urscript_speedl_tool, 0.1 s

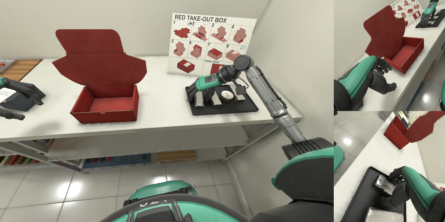R 166 404 385, 1 99 11, -100 0 9, 60, tips 15 9 124, 21 84 125, 4 84 126, -12 85 121, -28 87 109. L -409 277 215, 23 97 2, -39 11 -91, 41, tips 14 -19 125, 21 -75 126, 4 -75 125, -12 -75 122, -28 -76 109. Base. Head -11 46. Camera 429, 2 79 61, 100 -2 0

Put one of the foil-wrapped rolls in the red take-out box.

speedl(in_tool([0.000, 0.000, 0.000, 0.00, 0.00, 0.00]), a=5) # right
rq_move(117) # right
set_thumb([0.000, 0.045, 0.000]) # right
set_index([0.000, -0.041, 0.000]) # right
set_middle([0.000, -0.046, 0.000]) # right
set_ring([0.000, -0.041, 0.000]) # right
set_little([0.000, -0.040, 0.000]) # right
speedl(in_tool([0.000, 0.000, 0.000, 0.00, 0.00, 0.00]), a=5) # left
rq_move(147) # left
set_thumb([0.000, 0.000, 0.000]) # left
set_index([0.000, 0.000, 0.000]) # left
set_middle([0.000, 0.000, 0.000]) # left
set_ring([0.000, 0.000, 0.000]) # left
set_little([0.000, 0.000, 0.000]) # left
set_base([0.000, 0.000, 0.00])
set_head([0.00, 0.00])
